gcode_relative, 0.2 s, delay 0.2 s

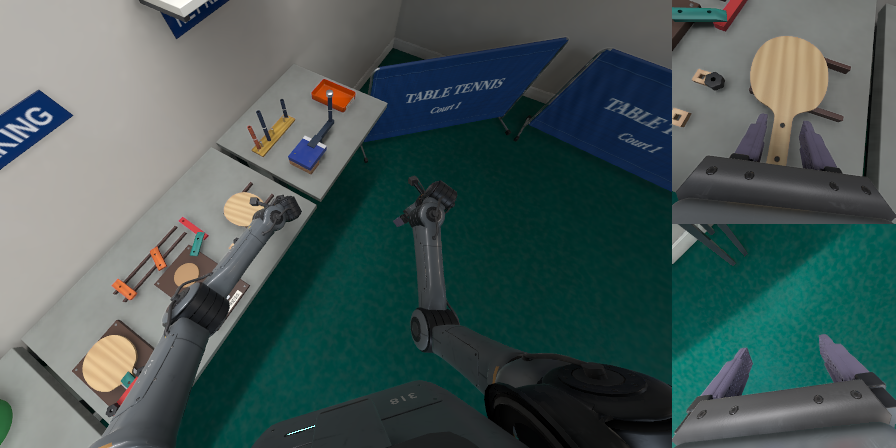R 473 -355 95, 17 9 -98, 37 -93 -2, 94. L 620 166 61, 37 51 -78, 81 -59 0, 46. Base. Camera 214 -14 865, 35 -9 -93, -24 -97 0

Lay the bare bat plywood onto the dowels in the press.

T2 G91 G1 X-0.1 Y-0.3 Z-9.5
